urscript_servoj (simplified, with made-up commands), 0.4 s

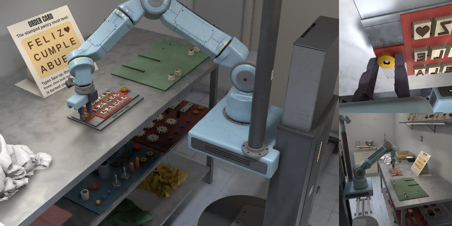R joints -12 54 45 88 -61 68 -132, 511 356 888, -2 -1 -100, 5 -100 1, 28. Torso joints 502. Base. Camera -457 1304 1739, 46 -70 -55, -84 -54 -1
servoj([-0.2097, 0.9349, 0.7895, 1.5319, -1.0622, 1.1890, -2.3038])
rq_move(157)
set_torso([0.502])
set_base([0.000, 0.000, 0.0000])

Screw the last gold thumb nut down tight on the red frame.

servoj([-0.2288, 0.9195, 0.7526, 1.5388, -1.0191, 1.1611, -2.1847])
rq_move(183)
set_torso([0.503])
